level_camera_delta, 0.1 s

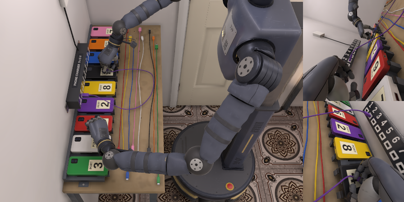R -199 1113 970, 0 100 0, -64 0 -77, 4, tips 17 34 106, 18 61 107, 6 43 72, -10 40 65, -22 39 58. L -244 1064 617, -63 64 44, -5 53 -85, 1, tips 17 -35 106, 18 -58 108, 6 -43 74, -10 -40 66, -21 -39 59. Base. Camera 1144, 0 82 58, 100 0 0

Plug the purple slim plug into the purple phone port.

R500501500500500500501t500501500i500501500m500500501r500500501l500500501 L499500500500500500499t500500500i500500500m500500500r500500500l500500500 B500500500
